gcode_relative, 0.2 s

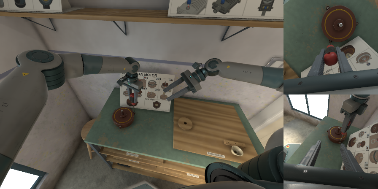R 511 -298 1150, 13 77 -62, 99 -17 0, 60. L 626 -117 1046, 1 1 -100, 78 62 1, 33. Base. Camera 133 -28 1587, 68 -21 -70, -29 -96 0

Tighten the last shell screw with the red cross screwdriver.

T2 G91 G1 X0.7 Y0.1 Z-0.1 A0.3 B0.3 C-23.3 S22.8
